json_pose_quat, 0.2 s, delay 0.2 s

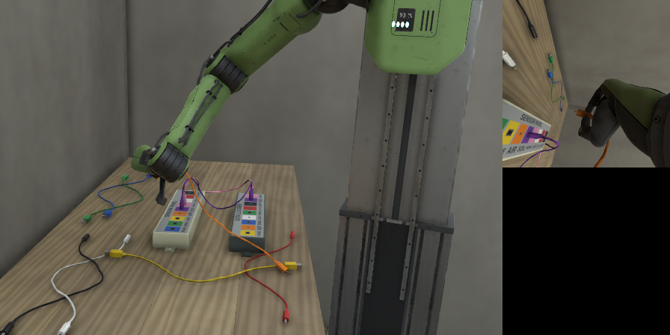R 22 -588 178, -91 -10 -41, 3 -98 17, 2, tips 18 34 106, 18 57 108, 6 46 62, -10 43 56. Base. Camera 1106 58 543, -91 -33 -27, -35 93 4
{"arm": {"position": [0.022, -0.588, 0.178], "rotation": [0.080, 0.840, -0.034, -0.536], "gripper": 0.002, "thumb": [0.018, 0.034, 0.106], "index": [0.018, 0.057, 0.108], "middle": [0.006, 0.046, 0.062], "ring": [-0.010, 0.043, 0.056]}, "base": [0.000, 0.000, 0.000]}

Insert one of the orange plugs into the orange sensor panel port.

{"arm": {"position": [-0.015, -0.590, 0.169], "rotation": [-0.031, 0.770, -0.055, -0.635], "gripper": 0.000, "thumb": [0.019, 0.043, 0.102], "index": [0.020, 0.049, 0.103], "middle": [0.007, 0.046, 0.063]}}
